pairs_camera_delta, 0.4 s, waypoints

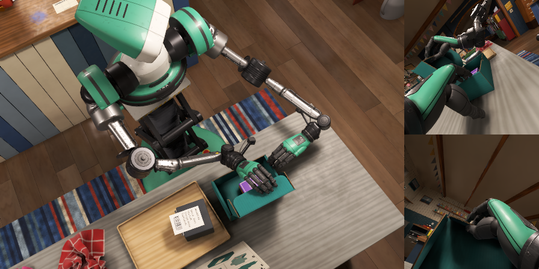R 239 177 1367, 69 70 -19, 0 -26 -97, 0, tips 15 41 124, 24 53 125, 3 56 125, -12 56 122, -27 53 110. L 301 94 1576, -39 67 64, 74 -19 65, 89, tips 15 5 124, 21 -99 126, 4 -99 126, -12 -99 122, -27 -97 106. Base. Camera 2395, -9 -44 -89

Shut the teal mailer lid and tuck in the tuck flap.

R: position x=+8 y=+19 z=+9 rotation rx=+1.6 ry=-0.5 rz=-0.3 thumb thumb_x=+5 thumb_y=+37 thumb_z=-21 index index_x=-5 index_y=-18 index_z=-9 middle middle_x=+1 middle_y=-13 middle_z=-5 ring ring_x=+0 ring_y=-8 ring_z=-3 little little_x=+0 little_y=-3 little_z=-1 | L: position x=+2 y=+6 z=+13 rotation rx=+2.3 ry=+1.0 rz=-1.2 grip=-14 thumb thumb_x=+0 thumb_y=-1 thumb_z=+0 index index_x=+1 index_y=+13 index_z=+1 middle middle_x=+1 middle_y=+12 middle_z=+0 ring ring_x=+0 ring_y=+0 ring_z=+0 little little_x=-1 little_y=-1 little_z=-1 | base forward=+0 left=+0 turn_left=+0.0
